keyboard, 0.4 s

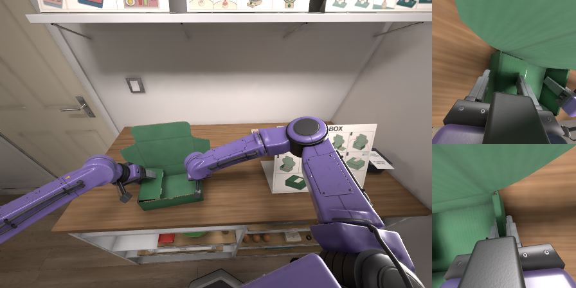R -77 582 396, -6 92 40, 98 -1 18, 13. L -299 529 353, 24 86 44, 93 -34 17, 60. Base. Head -18 43. Camera 609, 0 68 73, 100 0 0

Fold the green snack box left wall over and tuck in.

R> x13 L> a9 f29 s2 k3 j15 x4
